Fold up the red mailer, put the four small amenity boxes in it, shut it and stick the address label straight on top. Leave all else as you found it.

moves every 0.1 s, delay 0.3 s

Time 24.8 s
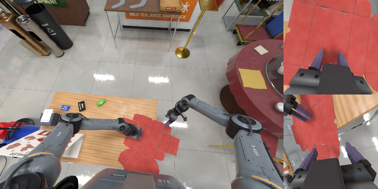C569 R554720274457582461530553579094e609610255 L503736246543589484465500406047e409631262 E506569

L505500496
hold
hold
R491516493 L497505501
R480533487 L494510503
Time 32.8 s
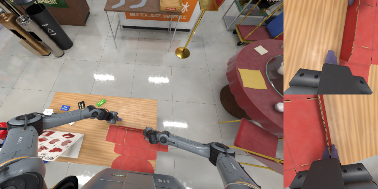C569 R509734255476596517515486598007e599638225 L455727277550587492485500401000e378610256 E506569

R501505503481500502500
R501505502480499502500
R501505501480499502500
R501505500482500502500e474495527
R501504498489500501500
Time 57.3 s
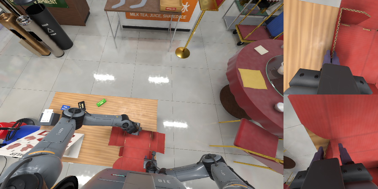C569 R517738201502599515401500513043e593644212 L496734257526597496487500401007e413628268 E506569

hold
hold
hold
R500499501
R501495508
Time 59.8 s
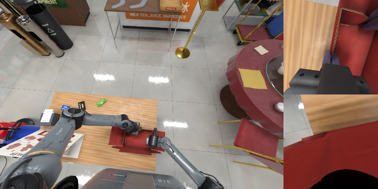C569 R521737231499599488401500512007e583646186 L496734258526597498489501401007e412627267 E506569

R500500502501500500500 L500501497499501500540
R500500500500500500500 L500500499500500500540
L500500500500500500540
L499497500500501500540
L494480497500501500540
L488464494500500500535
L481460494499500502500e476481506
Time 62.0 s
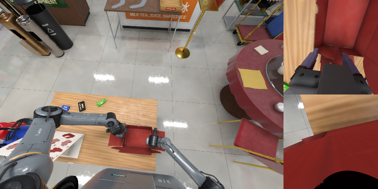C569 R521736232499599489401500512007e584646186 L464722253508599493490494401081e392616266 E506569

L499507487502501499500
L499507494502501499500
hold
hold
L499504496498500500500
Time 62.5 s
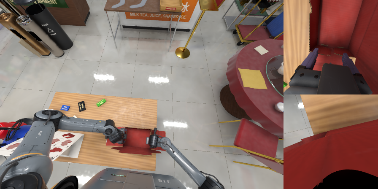C569 R521736232499599489401500512007e584646186 L464723244509600499490499401080e390618263 E506569

hold
hold
hold
R500500499500500500522
R500500500
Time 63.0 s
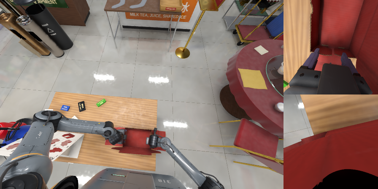C569 R521736232499599489401500512007e584646186 L464723244509600501490502401074e390618262 E506569

hold
R500497500501500500500
R499482505505499502500
R500467510509498504500 L500504497
R501460511511498504500
R503460511511498505471
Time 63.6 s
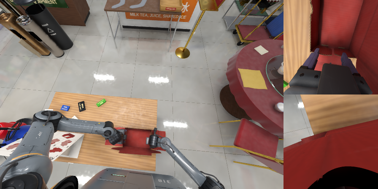C569 R521736232499599490401500511019e584646186 L464723244509600501490502401074e390618262 E506569

R517467505507499509500
R533475498502499513500
R541478494499499514500e521476466
R543478495498499514500e529472480
R542478494498499514500e539465491
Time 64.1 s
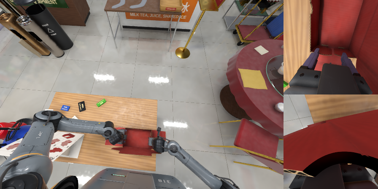C569 R524716238488599507401487508029e600639183 L464723244509600501489501401074e390618262 E506569

R542479494498499514500e541460494
R540489494498499514500e533463495
R536503496499499513500
R525523498499500508500
R510539499
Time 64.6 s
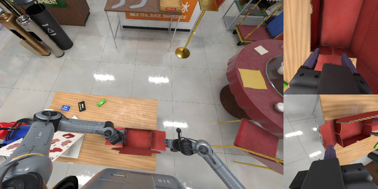C569 R547704235462592505408461507000e618622173 L464723244509600501489502401074e390618262 E506569

R488536500
R473522501500500500528
R468501502
R467484502500500499540e488510498
R469482501500500499540e487510498
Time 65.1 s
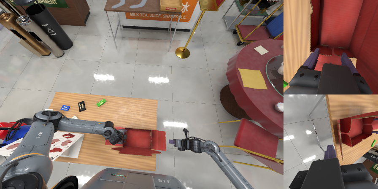C569 R555716234450586504414450507000e618621173 L464723244509600501490502401074e390618262 E506569

R468489501500500500540
R463498502500500500533
R459504503
R463512502
R472520502500500499500
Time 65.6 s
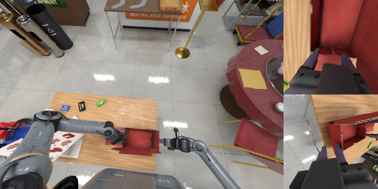C569 R537712236450587504414450507037e610628173 L464723244509600501490502401074e390618262 E506569

R482524501500500492500
R490525500499500485500
R495523499498500482500e478513506
R497521499498500482500
R497520499499500483500
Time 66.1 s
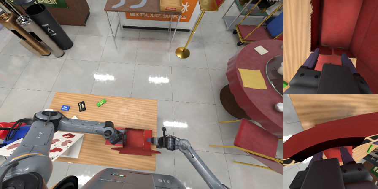C569 R519720237455589504411455507056e597638176 L464723244509600501490502401074e390618262 E506569

R499521499498500484496
R501523497495500484500
R501522496492500485493
R502517495490499491500
R504511494489500498488
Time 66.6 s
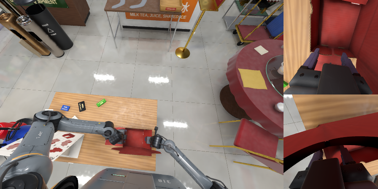C569 R517732237486599500401486507056e588644183 L464723244509600501490502401074e390618262 E506569

R509505494492500500500
R510502494496500500500
R510501497
R506501498499500500462
R505501499
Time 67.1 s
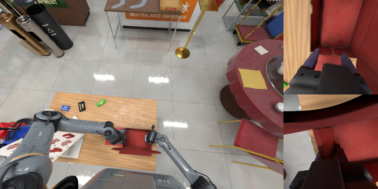C569 R518739236499599485400500508038e575649186 L464723244509600501489501401074e390618262 E506569

hold
hold
R500502499499501497500
R499503498494500498500
R498504495489500499500
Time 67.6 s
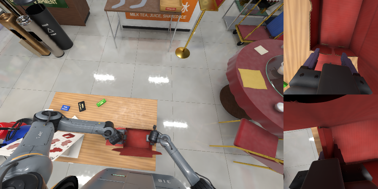C569 R521739235496598483400498507021e575648183 L464723244509600500489501401073e390618262 E506569

R497505493486501500500
R496506492486501501500
R496506493487500501500
R495506494489500501500
R495506496492501501500
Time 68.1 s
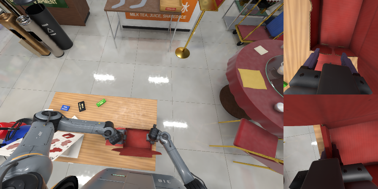C569 R522739233498596470400500507014e564649183 L464723244509600500489501401073e390618262 E506569

hold
hold
R496506497495501501510
R496506497495501501503
hold
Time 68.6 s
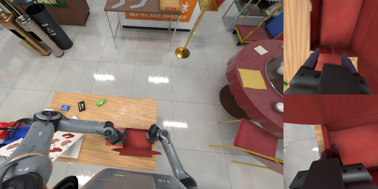C569 R522739232498592460400501507013e555650185 L464723244509600500490501401073e390618262 E506569

R496507497
R496507497495500500477
R496503497
R496498497
R496497498
hold
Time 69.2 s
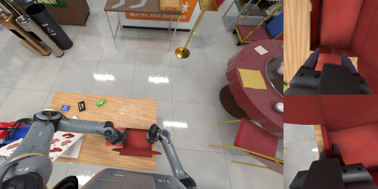C569 R521739232497591460400500508016e554650185 L464723244509600500490501401073e390618262 E506569

hold
L500481499
L498461500500501500460e490485506
L491469503503508498460e483481502
R500500501500500500500 L486489502505514496460e477481494
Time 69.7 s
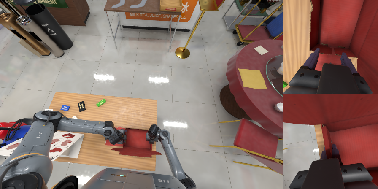C569 R521738231498591459400501508013e553649185 L464723244509600500489500401072e390618262 E506569

R500501499 L483498500505517496460
L482499501505518496460
L482499502505517495461
L482500501505517495500
L483500501505518495500
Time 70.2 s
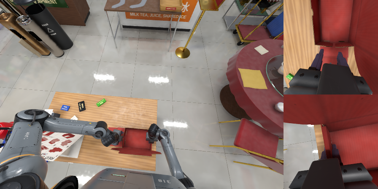C569 R521738231497590457400500508013e551649185 L459711244513599503472507404039e380608261 E506569

L484499500505518495500
L483499500505517495500e481486476
L482499501505517495500
L481499500506517496500
L483499501506517496500
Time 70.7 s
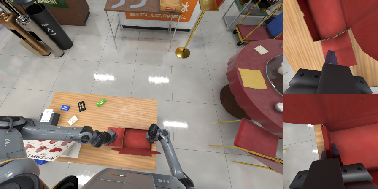C569 R521738231497590457400500508013e552649185 L449711245524597506443519420000e368599252 E506569

L483500500505518495500
L483500501505518495500e490488483
L482499500505517496500
L482499499505517496500
L483499500505517495500
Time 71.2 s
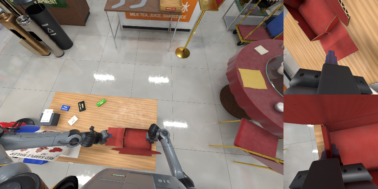C569 R521738231497590457400500508013e552649185 L440710245533594506424531443000e360591242 E506569

L482500500505517496500
L482501500505517496500
L482504500505517495500
L481511499505517496500
L482522499504516496500
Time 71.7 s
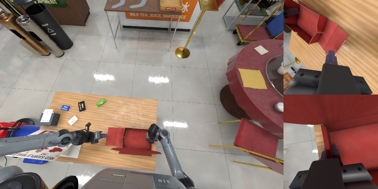C569 R521738231497590457400500508013e552649185 L429710245543590502412543478000e357584235 E506569

L487537500502510497500
L496544501
L515531498e516528518
L531509497501500501500e511515513
L534483497501500501500
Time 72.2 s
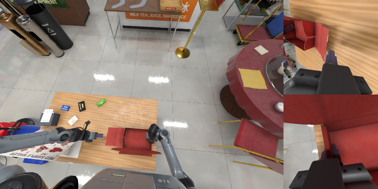C569 R521738231497590457400500508013e552649185 L419720245550586495414550507000e359589238 E506569

L532465497500500500528
L533466498
L538475497500500500540
L537484496500500500540
L534490496500500500539
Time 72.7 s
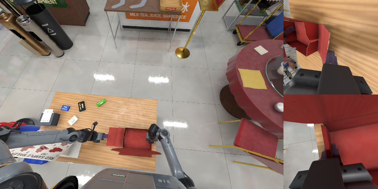C569 R521739231497590457400500508013e552650185 L433720243550587496414550508000e362594242 E506569

L537497496
L541504496e520524521
L537513497
L529520498500500501500
L518524498500500508500
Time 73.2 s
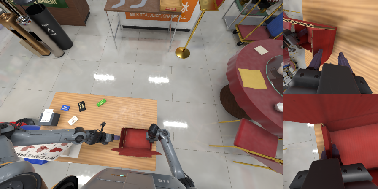C569 R521738231497590457400500508013e552650185 L454712242550587496414550508056e365598246 E506569

L510526499501500515500
L506523499502500518500
L504520500502500518500
L503520500501500517500
L501522500501500517496
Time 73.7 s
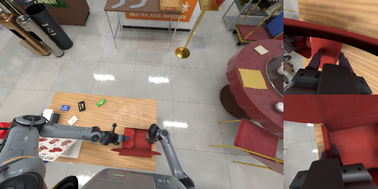C569 R521738231497590457400500508013e552649185 L468722240539592496409540508057e379612256 E506569

L500523498498500517500
L499523497494500516493
L497517495491501510500
L497511494490500504490
L492506496492500502490
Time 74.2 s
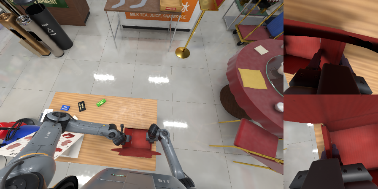C569 R521738231497590458400500508013e552649185 L469734240508600497401509508056e398625262 E506569

L492503497495501500496
L491502498498501500490
L495501499499500500462
hold
hold
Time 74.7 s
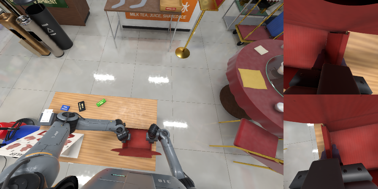C569 R521738231497590457400500507013e552649185 L467739239498599484400500509038e405628262 E506569

L499502498497500502500
L499503495492500503500
L501504493488501504500
L502505492486501503500
L502506491486501501500
